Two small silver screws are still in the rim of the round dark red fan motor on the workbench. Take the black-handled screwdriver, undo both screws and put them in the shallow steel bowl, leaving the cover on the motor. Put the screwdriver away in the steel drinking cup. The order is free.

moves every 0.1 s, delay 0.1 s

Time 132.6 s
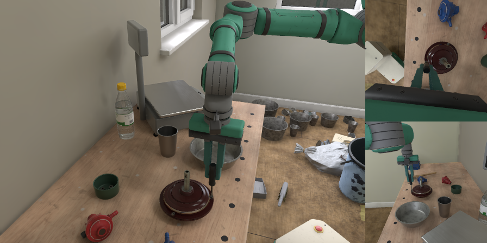C530 R518631400500600500403500523017e544545492

R502500500499445500500
R502500501499445499500
R501500501500445499500
R501500500500445500500
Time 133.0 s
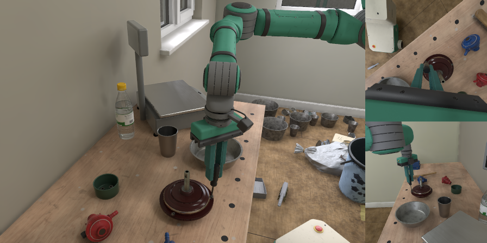C530 R519631400500600500416500446017e544547493

R501500501500445500500
R500500501500445500500
R500501501500446500500
R500501501500446500500
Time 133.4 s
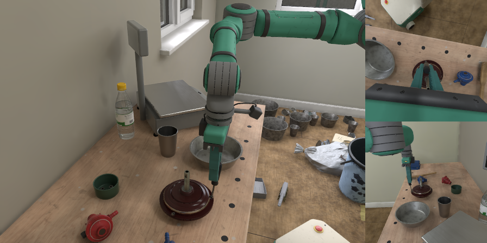C530 R519631401500600500482500402017e544547493

R499501501500445500500
R499501501500445500500
R499501501499445500500
R499501501499449501500
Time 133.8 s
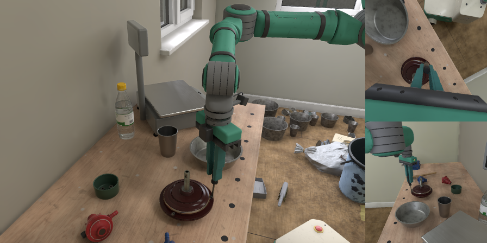C530 R519631401501600500558500418017e544548494

R499501501500468501500
R499501500500488501500
hold
hold
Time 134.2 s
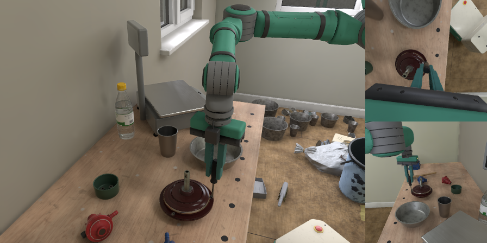C530 R519631401500600501590500456017e544548494

R499498500500503501500
R499495500500509501500
R501495500500527500500
R501498500500544500500
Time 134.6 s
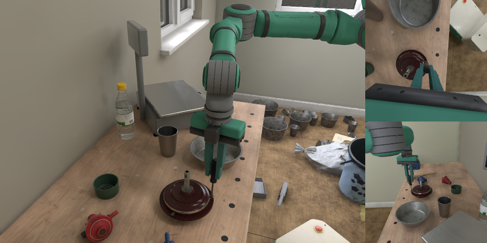C530 R519630401500600500587501451017e544547494

R501499500500552500500e500502501
R501499499500553500500
R500500499500554500500
R500500498500554500500
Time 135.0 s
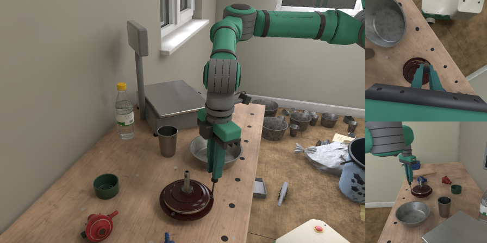C530 R519630401500600500534500406017e544548494

R500499499500554500500
R501499499500553500500
R500500499500553500500
R500500498500554500500
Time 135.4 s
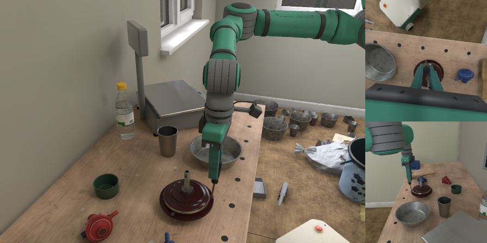C530 R519630401500600500457500410017e544547493

R499500499500554500500
R499499499500554501500
R499499499500554501500
R499500499500554500500
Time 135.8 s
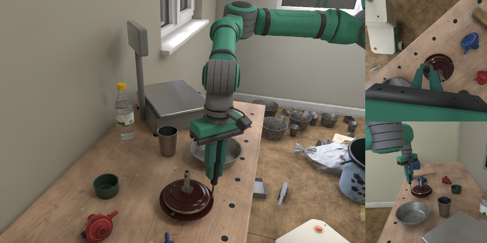C530 R519630400500600500406500467017e544545493

R498501500500554500500
R498501500500550500500
R499501500500532500500
R499501501
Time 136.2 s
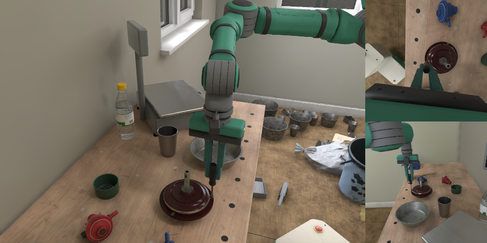C530 R518630400500600500410500543017e544544492

R500501502
R500500503
R500500503
R500501502500497500500
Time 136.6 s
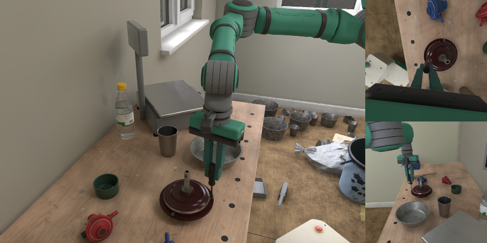C530 R518630400500600500415500552017e544544493

R501501500500478500500
R501502498500457500500
R501501498500447500500
R501501499500446500500
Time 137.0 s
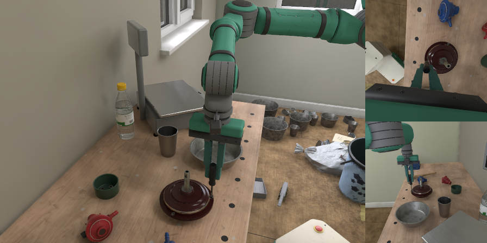C530 R518631400500600500403500523017e544545493

R502500500499446500500
R501500500499445499500
R501500500500445499500
R501500500500445500500
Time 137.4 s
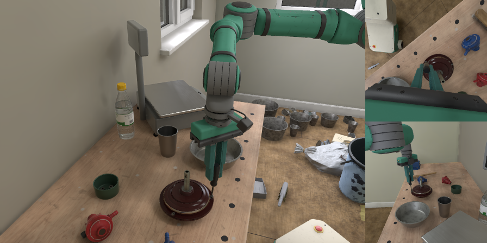C530 R519631400500600500416500446017e544546493

R501500501499445500500
R500500502499446499500
R500501501500446500500
R500501501500445500500
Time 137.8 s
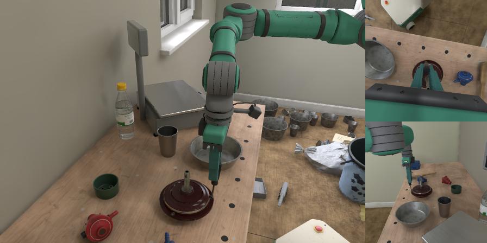C530 R519631401501600500481500402017e544547494

R500501501500445500500
R499501502500445500500
R499501501500445501500
R499501501499449500500
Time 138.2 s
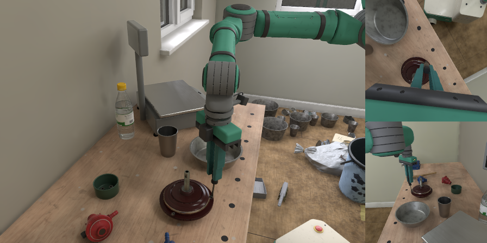C530 R519631401501600500558500419017e544548494

R499501501500468500500
R499501501500488500500
R500501500500498501500
hold
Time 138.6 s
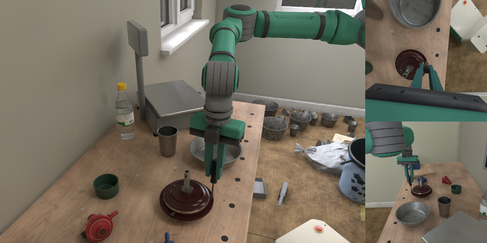C530 R519631401501600500590500456017e544548494

hold
hold
R499497500
R499493500500503500500
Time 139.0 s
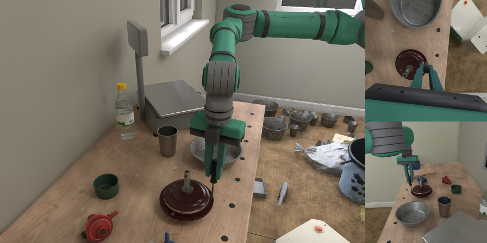C530 R519631401500600500590500456017e544548494

R500489500500515500500
R501487499500528500500
R500485499500540500500
R499484498500547500500
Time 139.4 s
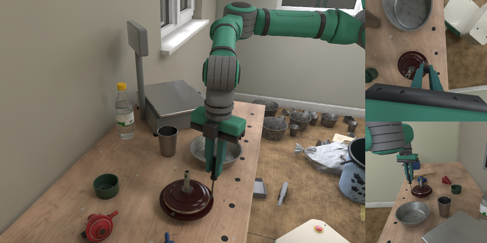C530 R519627401500600500578500438017e544546494

R496487495500550500500
R492490492500551500500
R489494490500551500500
R487496489500551500500
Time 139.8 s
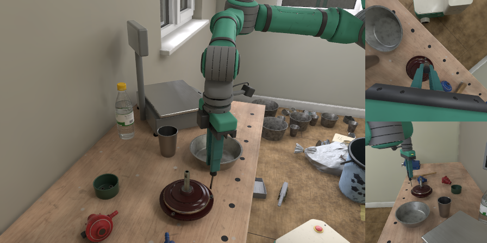C530 R517622399500600500518500402017e544542492

R486497489500551500500
R486496489500551501500
R486497489500551501500
R485497489500551500500
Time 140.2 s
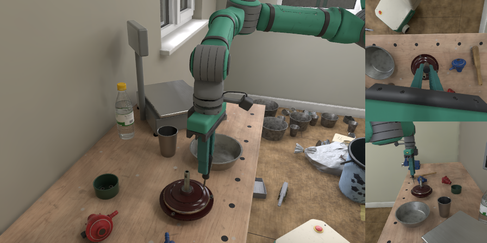C530 R511620395500600500446500416017e544540485

R484498491500551500500
R485499492500551501500
R484500492500551501500
R484501492500551501500
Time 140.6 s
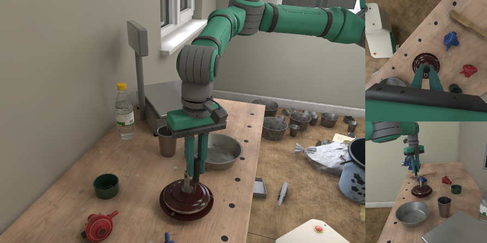C530 R505620391500600500403500476017e544539478

R483502494500551500500
R483502494500551501500
R483503495500551501500
R484504494500550501500
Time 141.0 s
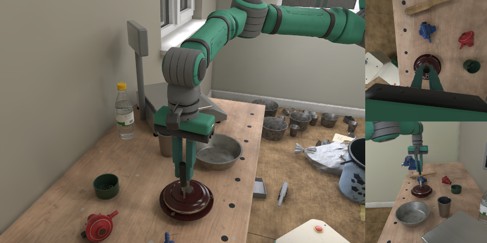C530 R497620388500600500413500549017e545540471

R486507496500548500500
R489508496500543500500
R492507499500532501500
R496505499500521501500
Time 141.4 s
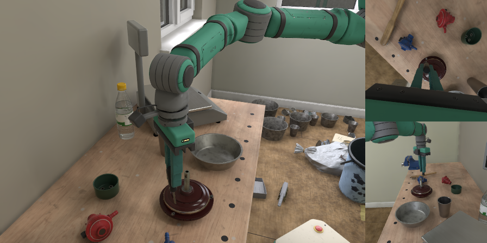C530 R491623386501600500465500594017e546542465

R498502500500511500500
hold
hold
hold
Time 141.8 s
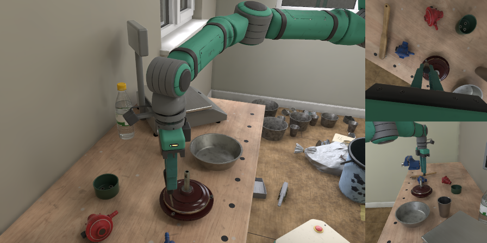C530 R490625386500600500485500599017e546542464

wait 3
R500508500
R499516500
R499517499
R500511499
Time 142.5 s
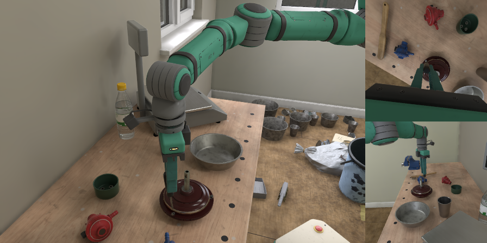C530 R490628386500600500484500599017e546544463

R501506500
R501503501
hold
R501501501
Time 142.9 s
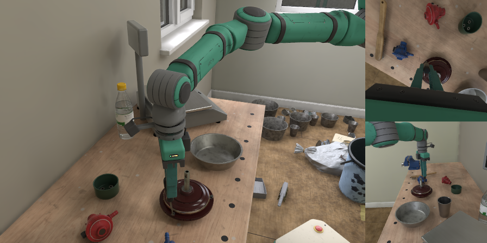C530 R490631385500600500484500599017e546546463

hold
R501502502
R502501502
hold
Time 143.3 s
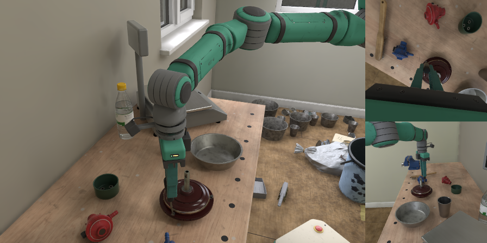C530 R490631385500600499484500599017e546546464

R501502502
hold
R500501501
R500501499501496500500
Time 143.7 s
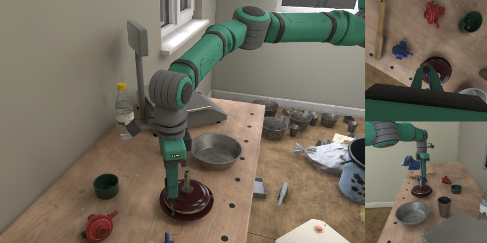C530 R490632386500600499484501599017e546546465

R500502499501477500500
R500502499500458500500
R500502499499453500500
R500502499500459500500
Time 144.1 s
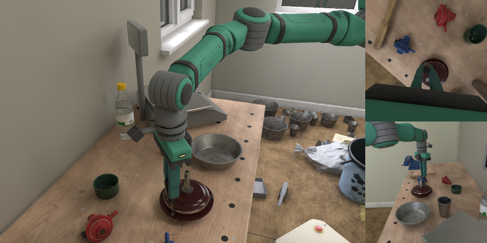C530 R490632386500600500455500589017e546547464

R500502499500476500500
R500502500500491500500
hold
hold
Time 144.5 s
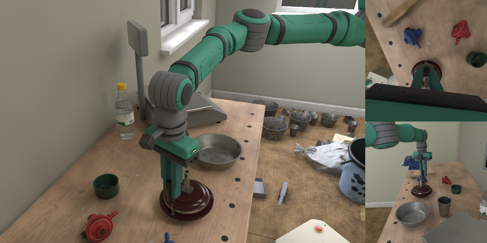C530 R490632385500600500425500566017e546547463

R501501500500476500500
R501500500500451500500
R501500500500441499500
R501500500500441499500
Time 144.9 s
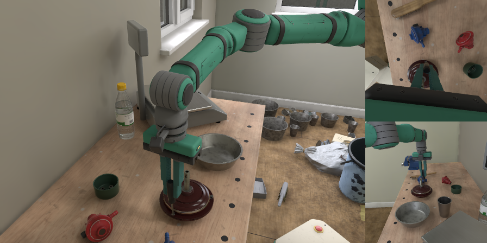C530 R491632385499600500407499536017e546548464

R502500501500441499500
R502500501500440500500
R501500501500440500500
R501500501500441500500
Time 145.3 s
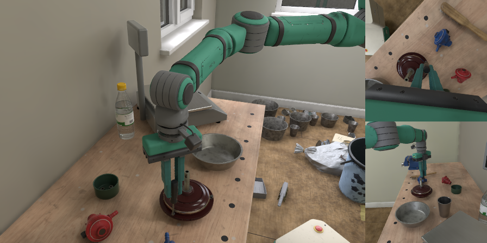C530 R491632385500600500413499451017e546549465

R501500502500441500500
R501500502500440500500
R500500502501440500500
R500500502501441500500
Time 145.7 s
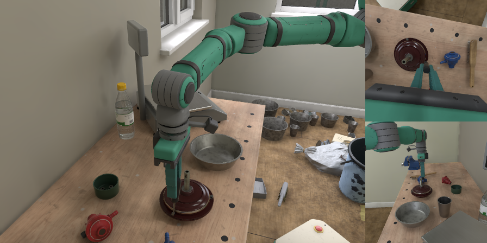C530 R492632386500600499481499402017e545550467

R500500502501441500500
R499500502501445500500
R500497501501469500500
R500495501501497500500
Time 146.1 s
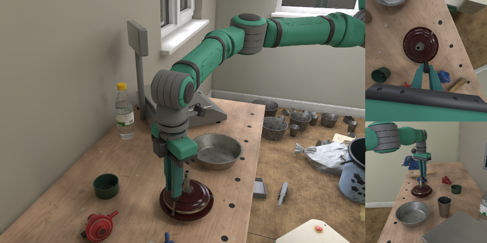C530 R491632386500600499562500421017e545551467

R500495500501525500500
R501498499500544500500
R501499499500552500500
R501500499500553500500
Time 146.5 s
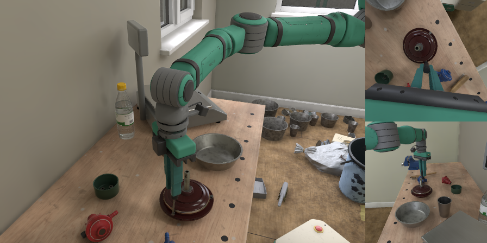C530 R492630386500600500539500408017e545550466

R500500498500554500500
R500500499500554500500
R500499499500554500500
R500499499500554500500
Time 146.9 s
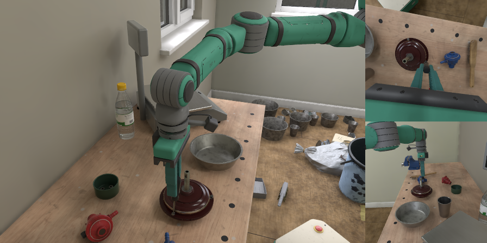C530 R492630386500600500471500404017e546549465

R499500498500553500500
R499500499500553500500
R499500499500554500500
R498499500500554501500
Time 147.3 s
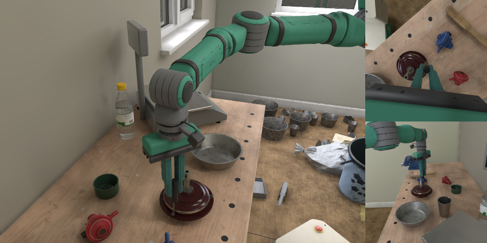C530 R491630385500600500408501462017e546549464

R498499500500554501500
R498499500500554500500
R498501501500554500500
R499502501500550500500
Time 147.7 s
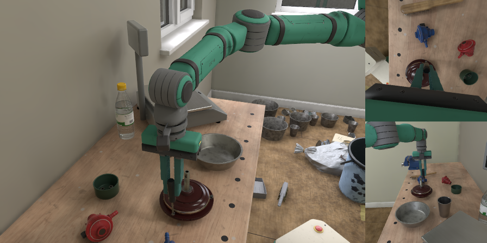C530 R491630385500600500408500540017e546548464

R500501501500532500500
hold
R500500501
R500500502
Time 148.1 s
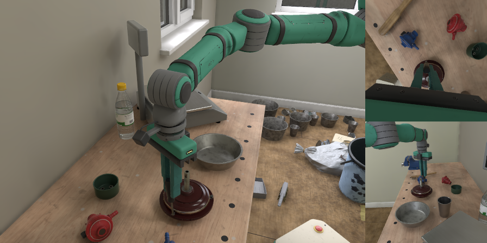C530 R490631385500600500437500578017e546547464

R501501503
R501501502500497500500
R500501500501478500500
R500502499501457500500
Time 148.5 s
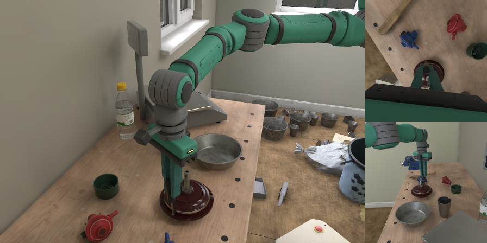C530 R491631386500600499436501577017e546547465

R501501499501447500500
R501500500500446500500
R502500500500445500500
R502500501500445500500
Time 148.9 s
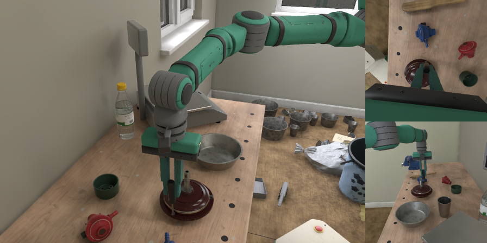C530 R491632385500600500401500517017e546549464

R501501501500446499500
R501501501500446499500
R501501501501445500500
R502501501500445500500
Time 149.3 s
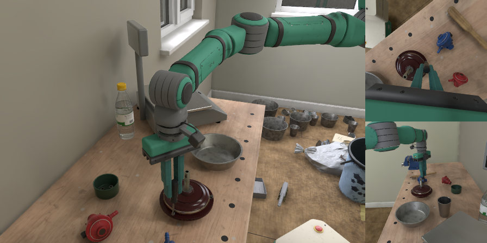C530 R491631385500600499419500441017e546550465

R501501502500445500500
R501501502500445500500
R500501502501445500500
R500501502501445500500
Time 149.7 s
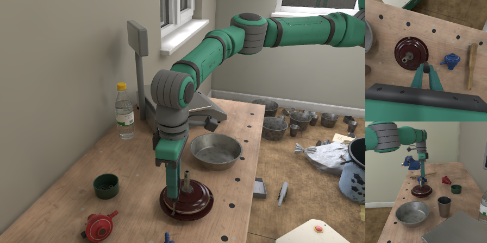C530 R492631386500600499487499401017e545550467

R500501502501446500500
R499501502501449500500
R499501501501468500500
R500501501501488500500
